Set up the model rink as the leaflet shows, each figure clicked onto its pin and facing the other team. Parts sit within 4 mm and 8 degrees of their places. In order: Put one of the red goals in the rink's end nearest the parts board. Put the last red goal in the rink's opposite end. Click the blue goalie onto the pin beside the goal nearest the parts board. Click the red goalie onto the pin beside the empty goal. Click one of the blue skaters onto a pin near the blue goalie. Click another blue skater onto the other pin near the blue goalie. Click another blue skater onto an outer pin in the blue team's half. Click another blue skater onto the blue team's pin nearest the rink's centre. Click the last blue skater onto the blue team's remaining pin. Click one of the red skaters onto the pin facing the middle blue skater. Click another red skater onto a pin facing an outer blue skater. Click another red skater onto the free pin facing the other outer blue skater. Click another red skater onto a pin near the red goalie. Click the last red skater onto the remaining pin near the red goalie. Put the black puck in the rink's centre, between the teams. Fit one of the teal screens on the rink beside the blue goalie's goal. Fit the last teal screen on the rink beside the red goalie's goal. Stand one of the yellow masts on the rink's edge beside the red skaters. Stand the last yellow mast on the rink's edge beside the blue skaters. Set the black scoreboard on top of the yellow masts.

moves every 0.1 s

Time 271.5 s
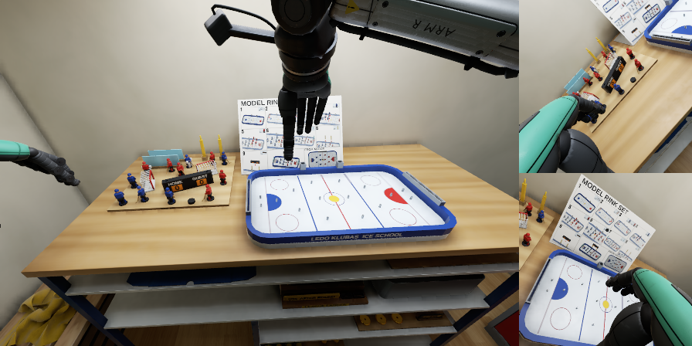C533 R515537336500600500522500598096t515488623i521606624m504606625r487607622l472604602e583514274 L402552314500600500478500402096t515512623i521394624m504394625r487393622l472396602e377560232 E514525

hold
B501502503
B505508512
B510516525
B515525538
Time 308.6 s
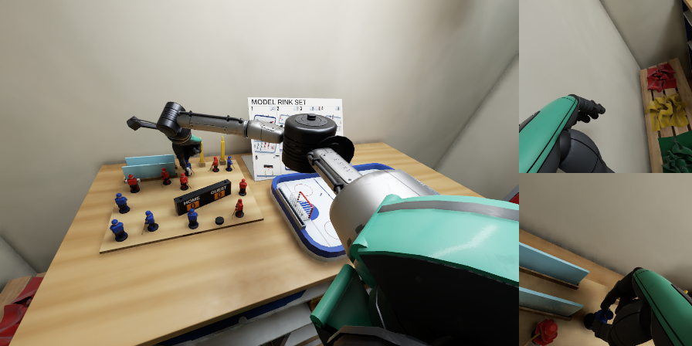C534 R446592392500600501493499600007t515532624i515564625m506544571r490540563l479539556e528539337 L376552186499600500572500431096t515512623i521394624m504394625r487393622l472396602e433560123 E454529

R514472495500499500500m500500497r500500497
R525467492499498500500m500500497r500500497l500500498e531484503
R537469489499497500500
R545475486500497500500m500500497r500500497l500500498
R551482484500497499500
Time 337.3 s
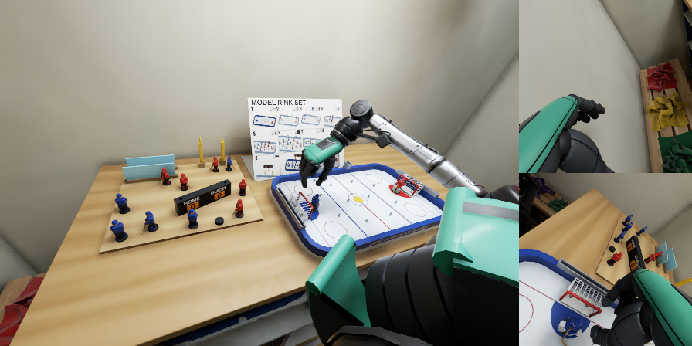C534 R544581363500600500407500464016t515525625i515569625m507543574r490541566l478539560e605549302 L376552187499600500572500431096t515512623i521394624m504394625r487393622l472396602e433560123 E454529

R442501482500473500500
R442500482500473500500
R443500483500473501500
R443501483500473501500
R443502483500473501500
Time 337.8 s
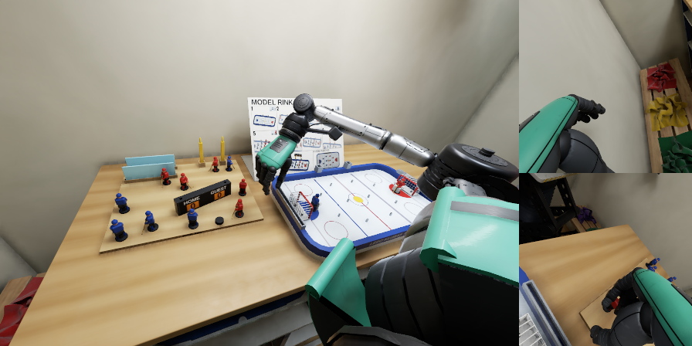C534 R515582354500600500434500425016t515525625i515569625m507543574r490541566l478539560e592540319 L376552186499600500572500431096t515512623i521394624m504394625r487393622l472396602e433560123 E454529

R443502482500473501500
R443501482500473501500
R443502483500473501500e445480529
R443503483500473501500e438480525
R444503483500473501500
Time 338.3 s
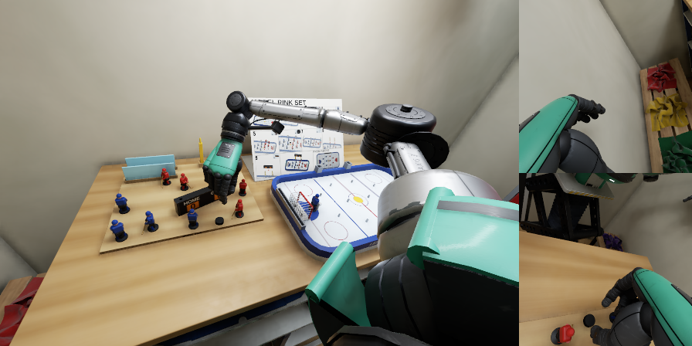C534 R486583345500600500477500403016t515525625i515569625m507543574r490541566l478539560e566530334 L376552187499600500572500431096t515512623i521394624m504394625r487393622l472396602e433560123 E454529

R447505483500475500500
R453506485500478501500
R464508489500483501500
R476508492500488501500
R488506496
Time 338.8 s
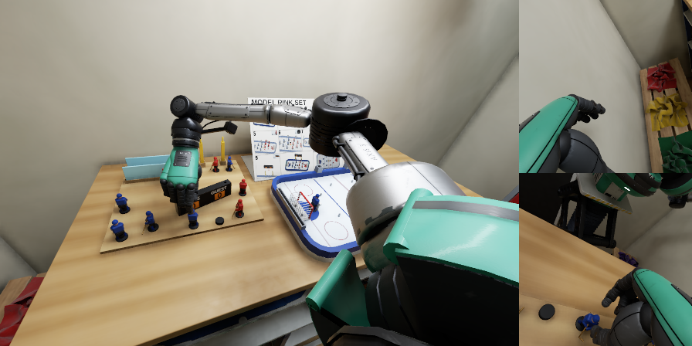C534 R467587338499600499508499400016t515525625i515569625m507543574r490541566l478539560e540529337 L376552187499600500572500431096t515512623i521394624m504394625r487393622l472396602e433560123 E454529

hold
hold
hold
R501509499e499498500
R500518498500501500500e500502500
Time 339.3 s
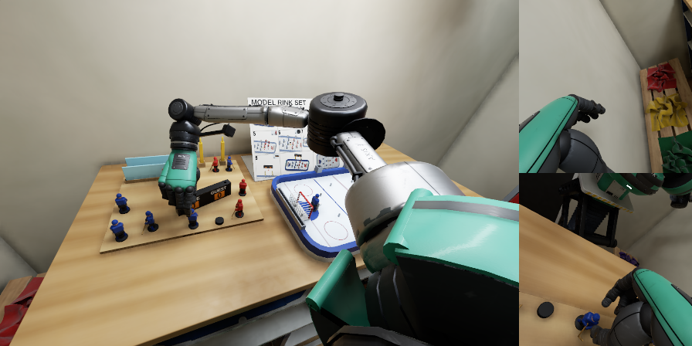C534 R467590338499600500508500400016t515525625i515569625m507543574r490541566l478539560e539529337 L376552187499600500572500431096t515512623i521394624m504394625r487393622l472396602e433560123 E454529

R500520499
R501515500
R501508500
hold
R500500500
hold
Rt500504500i500498500
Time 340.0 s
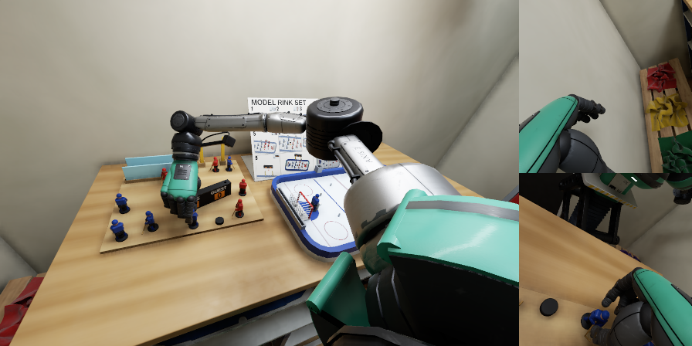C534 R467595338499600500507500400016t515525625i515569625m507543574r490541566l478539560e538531338 L376552187499600500572500431096t515512623i521394624m504394625r487393622l472396602e433560123 E454529

R500501500t500506500i500495500
hold
R500501500t500505500i501495500
Rt500505500i501495500
Rt500505500i501495500
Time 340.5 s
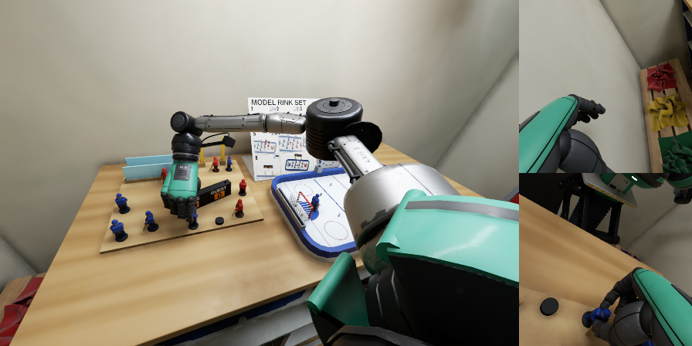C534 R467595338499600500507500400005t515533625i516562625m507543574r490541566l478539560e538531338 L376552187499600500572500431096t515512623i521394624m504394625r487393622l472396602e433560123 E454529

R500500500t500505500i500495500
Rt500502499i500498499
Rt500506498i500494498m500500498r500500499l501500498
R500499500t501511496i502490496m500500497r500500497
R500496500t501512496i502489496m500500497l501500497
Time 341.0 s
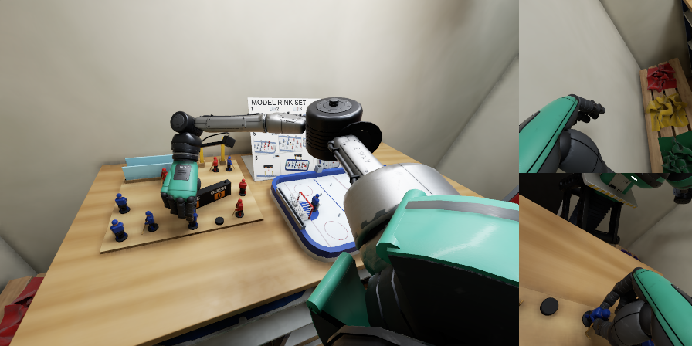C534 R467595338499600500507500400002t515535624i516560625m507543572r490541564l479539558e538531338 L376552187499600500572500431096t515512623i521394624m504394625r487393622l472396602e433560123 E454529

R501488500t501512496m500500497r500500497l501500497
R504480501500502500500i501489497m500500497r500500497
R512470502500505500500m500500497l500500498
R522463503500508499500m500500497r499500497l500500498e528487498
R535463505500512499500e544488495
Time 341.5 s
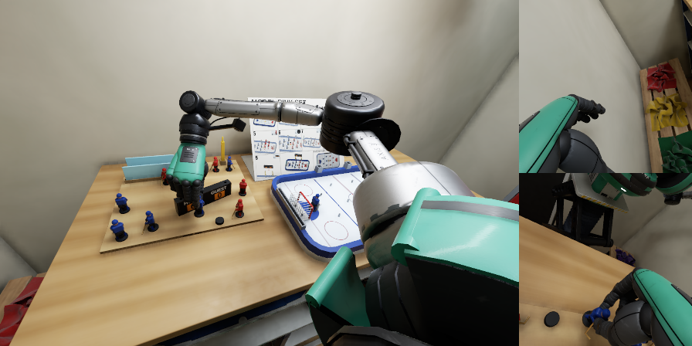C534 R473582339499600500499500400001t515535624i516560625m507543568r490540560l479539554e545528337 L376552186500600500572500431096t515512623i521394624m504394625r487393622l472396602e433560123 E454529

R544468506500516500500i502489496m500500497r500501497l500501498
R551476508500518500500t501512496i502488496m500500497l500501498
R554482508500519500500r500501498
R556488508499520499500m500501497l500501498
R556492508499521499500r499501499
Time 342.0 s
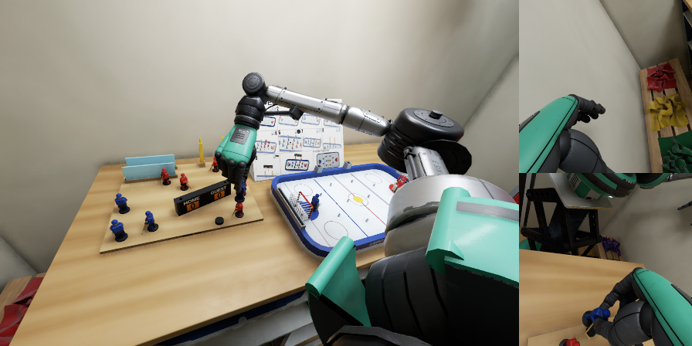C534 R500572343499600500467500406002t515535624i516559625m507544564r490541557l478541552e574530330 L376552186500600500572500431096t515512623i521394624m504394625r487393622l472396602e433560123 E454529

R556494508499521500500
R557497509500520500500
R557498509500520499500r500501499l500501500
R557500508500521499500e533527465
R556501508500521499500e528528465
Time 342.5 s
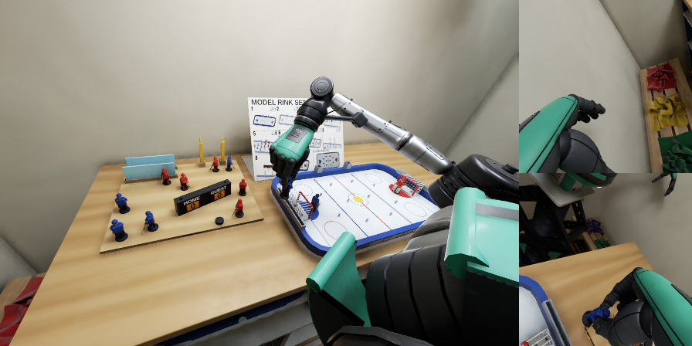C534 R528571348498600501435499424002t515535624i516559625m507545563r490543556l478542551e597543314 L376552186500600500572500431096t515512623i521394624m504394625r487393622l472396602e433560123 E454529

R556503508500520500500
R557505509500520499500
R557508509499520499500e519509466
R556511509499520499500e518499467
R554515508500519499500e517493467
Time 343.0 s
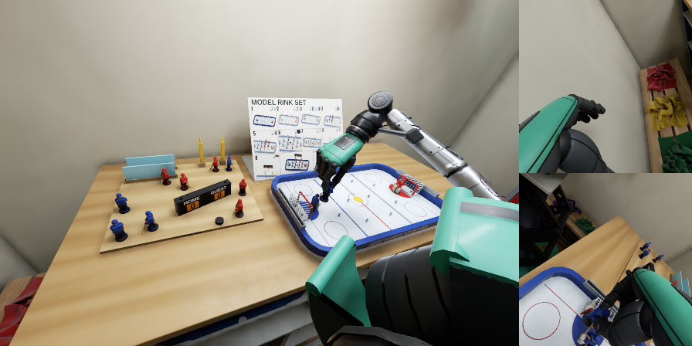C534 R557575352498600500412499452002t515535624i516559625m507545563r490543556l478542551e607550296 L376552186499600500572500431096t515512623i521394624m504394625r487393622l472396602e433560123 E454529

R547520507501517499500e513493472
R538524505501514500500
R524525504500509500500
R513523502500504499500
R504514501500501499500
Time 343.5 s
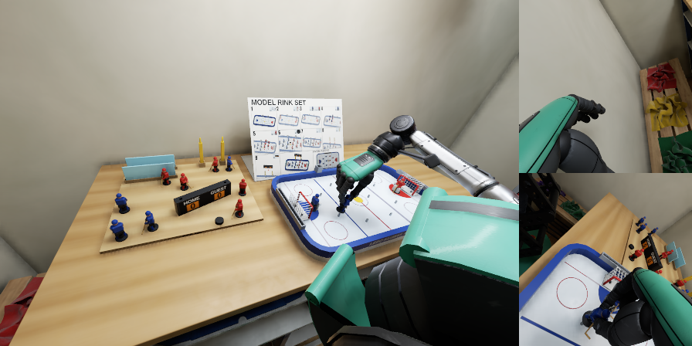C534 R571587354499600500405499468002t515535624i516559625m507545563r490543556l478542551e611550286 L376552186499600500572500431096t515512623i521394624m504394625r487393622l472396602e433560123 E454529

hold
hold
hold
R499500501500497498500
R499502502500494495500
R499504501500495496500
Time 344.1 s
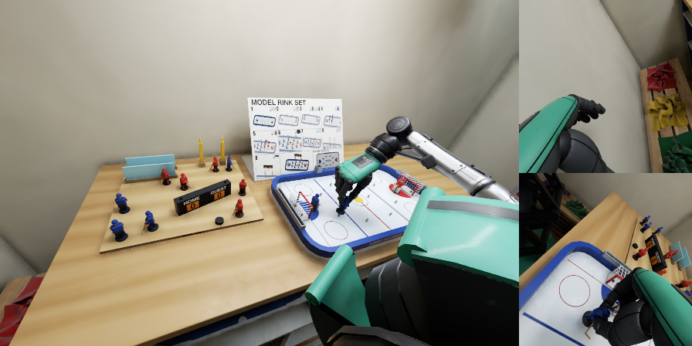C534 R571588355502600501406502465002t515535624i516559625m507545563r490543556l478542551e611549288 L376552187499600500572500431096t515512623i521394624m504394625r487393622l472396602e433560123 E454529

R500506500
R500507500
R501507500
R500505500
hold
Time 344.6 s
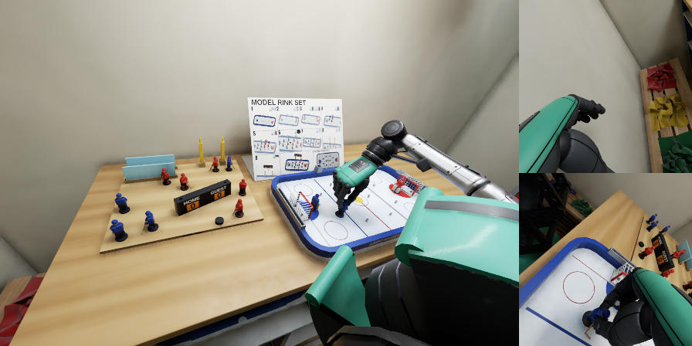C534 R571591355503600501407503463002t515535624i516559625m507545563r490543556l478542551e611549288 L376552186499600500572500431096t515512623i521394624m504394625r487393622l472396602e433560123 E454529

hold
hold
R500502500
R500505500
R500509500
R500510499
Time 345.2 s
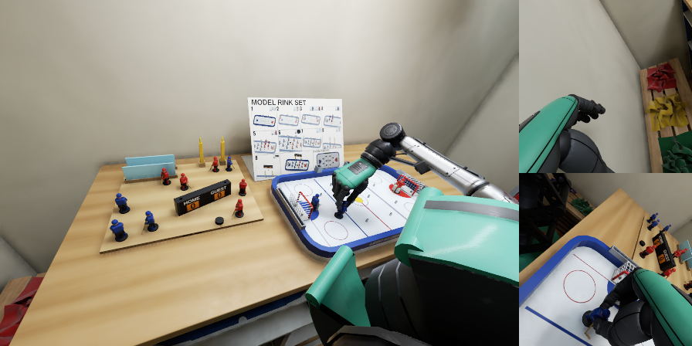C534 R571592355503600501407503463002t515535624i516559625m507545563r490543556l478542551e611549288 L376552187499600500572500431096t515512623i521394624m504394625r487393622l472396602e433560123 E454529

R501509499
R501507500
R501501501
R501496500
R500496500
